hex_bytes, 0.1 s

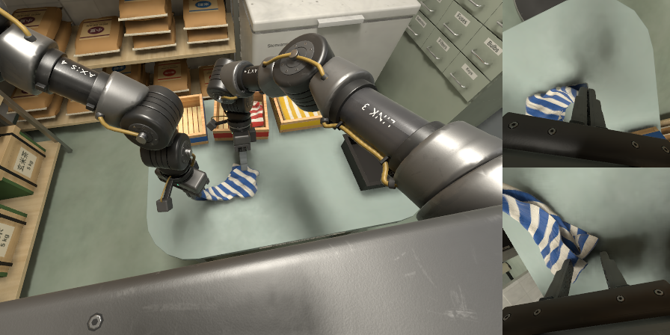R -26 648 384, 6 89 -45, -12 45 88, 45. L -159 576 245, 1 100 0, -92 0 40, 2. Camera 683, 0 87 49, 100 0 0

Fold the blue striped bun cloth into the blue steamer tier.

8027F6808800800800983800800800800800800FFF
